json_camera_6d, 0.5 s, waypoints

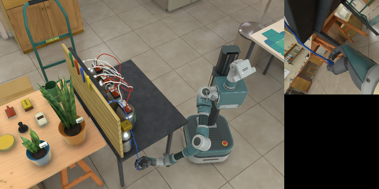R -26 511 1933, -70 48 -53, -71 -55 43, 23, tips 15 28 124, 23 66 125, 6 66 125, -10 40 66, -21 39 60. Base. Camera 2334, 1 -64 -77
{"arm": {"position": [-0.026, 0.511, 1.933], "rotation": [0.081, -0.678, -0.731, -0.710, -0.554, 0.435], "gripper": 0.023, "thumb": [0.015, 0.028, 0.124], "index": [0.023, 0.066, 0.125], "middle": [0.006, 0.066, 0.125], "ring": [-0.010, 0.040, 0.066], "little": [-0.021, 0.039, 0.060]}, "base": [0.000, 0.000, 0.000]}

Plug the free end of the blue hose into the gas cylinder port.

{"arm": {"position": [-0.028, 0.513, 1.934], "rotation": [0.050, -0.671, -0.740, -0.710, -0.545, 0.445], "gripper": 0.009, "thumb": [0.015, 0.033, 0.124], "index": [0.024, 0.057, 0.125], "middle": [0.006, 0.059, 0.125], "ring": [-0.011, 0.040, 0.066], "little": [-0.021, 0.039, 0.060]}, "base": [0.000, 0.000, 0.000]}
